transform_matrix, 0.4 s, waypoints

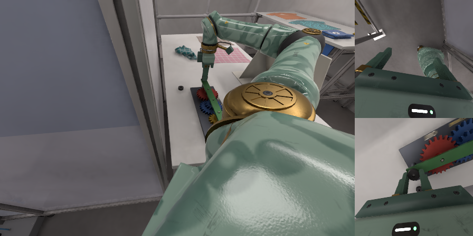R 296 -650 940, -1 -2 -100, -38 92 -1, 28. L 410 388 999, 0 0 -100, 0 -100 0, 110. Base. Head -62 48. Camera 142 -70 1282, 31 -59 -74, -88 -47 0
right matrix: -0.924 -0.381 -0.014 0.296 -0.381 0.925 -0.018 -0.650 0.020 -0.011 -1.000 0.940; gripper: 0.028
left matrix: 1.000 0.002 0.005 0.410 0.002 -1.000 -0.003 0.388 0.005 0.003 -1.000 0.999; gripper: 0.110
base: 0.000 0.000 0.000
head: -1.083 0.838

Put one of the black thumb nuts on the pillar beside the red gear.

right matrix: -0.982 0.186 -0.021 0.294 0.186 0.983 -0.009 -0.647 0.019 -0.013 -1.000 0.938; gripper: 0.015
left matrix: 1.000 0.002 0.001 0.410 0.002 -1.000 0.001 0.389 0.001 -0.001 -1.000 0.998
head: -1.080 0.837
